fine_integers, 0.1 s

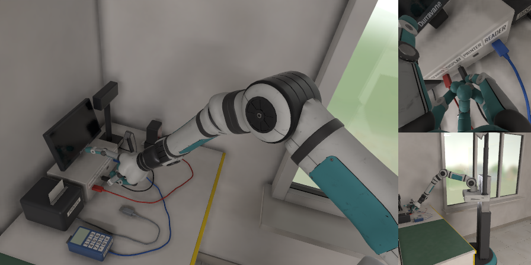R 823 -43 53, 65 30 -70, -63 -29 -72, 85, tips 0 -114 131, 6 7 143, -9 -13 115, 13 -18 89, -11 11 144. Base. Camera 267 346 762, 44 -67 -60, -77 -62 13
82261,-4306,5267,-20285,13049,-5483,8528,0,-11420,13123,598,749,14331,-903,-1281,11451,1282,-1793,8883,-1125,1079,14411,0,0,0

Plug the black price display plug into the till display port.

83287,-3619,5414,-20220,12978,-5543,8682,0,-11345,13149,117,-66,14292,-1115,-1556,10856,1194,-1686,9277,-690,166,14467,6,9,2
